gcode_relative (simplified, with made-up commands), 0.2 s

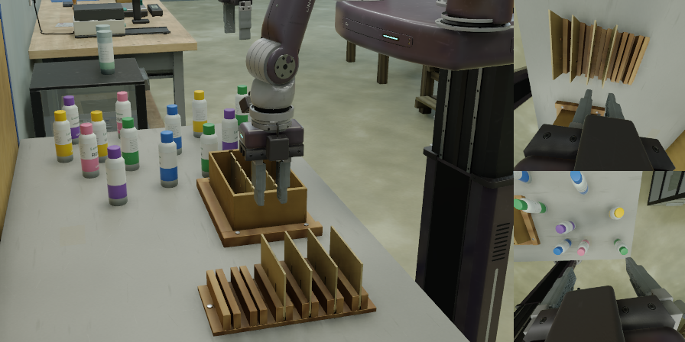R 239 -500 302, 0 0 -100, 0 -100 0, 94. L 475 227 171, 0 -2 -100, 99 -16 0, 28. Base. Camera 906 1162 625, -37 -85 -37, -92 40 0

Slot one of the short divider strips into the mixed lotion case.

T2 G91 G1 X12.8 Y31.2 Z-24.2
